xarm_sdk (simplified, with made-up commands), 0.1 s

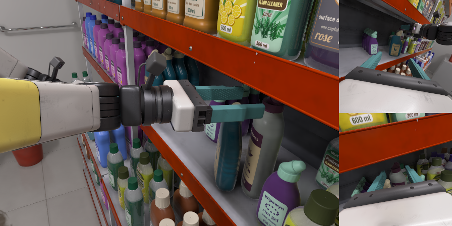R 700 90 230, 100 -2 -5, -2 -100 0, 66. L 460 308 130, 84 -54 -10, -54 -84 0, 90. Camera 467 -283 431, 21 85 -48, 97 -23 2
right.set_servo_cartesian([700.0, 90.5, 230.1, -179.9, -87.0, -1.0])
right.set_gripper_position(507)
left.set_servo_cartesian([459.5, 308.3, 130.2, -179.7, -84.0, -33.2])
left.set_gripper_position(695)

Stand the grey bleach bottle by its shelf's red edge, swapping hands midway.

right.set_servo_cartesian([729.3, 90.4, 228.1, -180.0, -87.1, -0.9])
left.set_servo_cartesian([459.7, 308.3, 130.1, -179.7, -84.0, -33.2])
